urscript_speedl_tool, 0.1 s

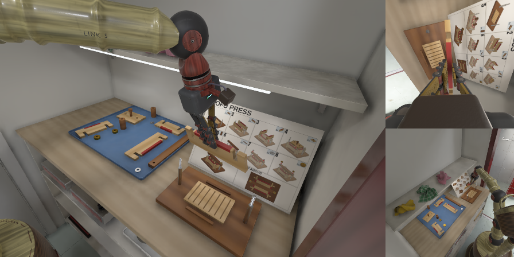R 73 294 429, 29 94 16, 66 -32 68, 11. Base. Camera 554, 3 52 85, 100 -6 0

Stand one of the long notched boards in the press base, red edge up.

speedl(in_tool([-0.070, 0.040, 0.138, 0.18, 0.43, -0.48]), a=5)
rq_move(254)
set_base([0.000, 0.000, 0.00])
